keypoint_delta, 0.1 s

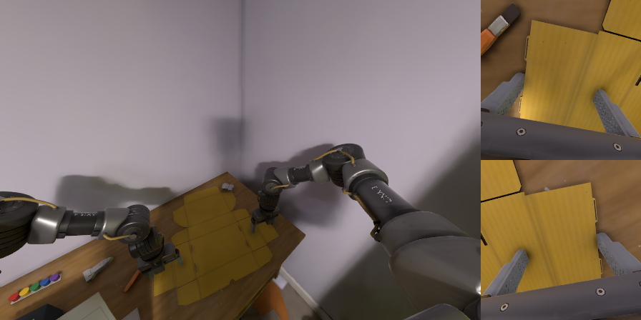R 108 692 440, -5 100 0, 91 5 42, 96. L -280 692 262, 3 100 3, 91 -4 42, 96. Base. Camera 1547, 0 58 82, 100 0 0

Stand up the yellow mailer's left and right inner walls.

R512497504533500515461499481 L486497495468500486540500522 B500500500
